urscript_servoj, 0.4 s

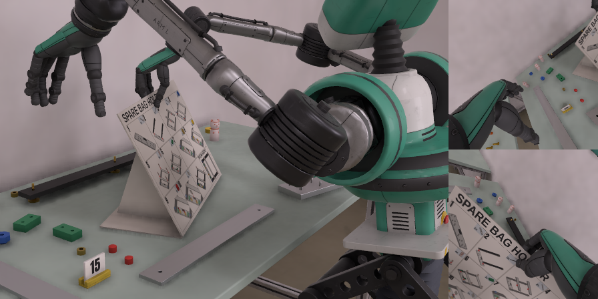R joints 116 12 -89 70 86 -67 28, 614 75 249, -1 -1 -100, 84 54 -2, 0, tips 16 37 124, 22 52 125, 4 50 123, -13 48 122, -28 52 110. L joints 72 108 -28 98 105 -85 -1, 385 525 357, 1 1 -100, -100 -1 -1, 96, tips 15 10 124, 21 -103 125, 4 -104 125, -12 -104 122, -27 -100 104. Torso joints 196. Base. Camera -309 1141 569, 53 -80 -30, -83 -56 4
servoj([2.0283, 0.2084, -1.5588, 1.2143, 1.5075, -1.1644, 0.4947]) # right
rq_move(255) # right
set_thumb([0.016, 0.037, 0.124]) # right
set_index([0.022, 0.052, 0.125]) # right
set_middle([0.004, 0.050, 0.123]) # right
set_ring([-0.013, 0.048, 0.122]) # right
set_little([-0.028, 0.052, 0.110]) # right
servoj([1.2532, 1.8888, -0.4866, 1.7054, 1.8406, -1.4835, -0.0168]) # left
rq_move(0) # left
set_thumb([0.015, 0.010, 0.124]) # left
set_index([0.021, -0.103, 0.125]) # left
set_middle([0.004, -0.104, 0.125]) # left
set_ring([-0.012, -0.104, 0.122]) # left
set_little([-0.027, -0.100, 0.104]) # left
set_torso([0.196])
set_base([0.000, 0.000, 0.0000])

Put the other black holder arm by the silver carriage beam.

servoj([2.0742, 0.3120, -1.5558, 1.4045, 1.4982, -1.1806, 0.5903]) # right
set_thumb([0.019, 0.074, 0.104]) # right
set_index([0.019, 0.032, 0.116]) # right
set_middle([0.004, 0.045, 0.120]) # right
set_ring([-0.012, 0.044, 0.120]) # right
set_little([-0.026, 0.049, 0.109]) # right
servoj([1.2534, 1.8888, -0.4852, 1.7050, 1.8407, -1.4845, -0.0169]) # left
set_index([0.021, -0.103, 0.126]) # left
set_middle([0.004, -0.103, 0.125]) # left
set_little([-0.028, -0.103, 0.103]) # left
set_base([0.000, 0.000, 0.0001])
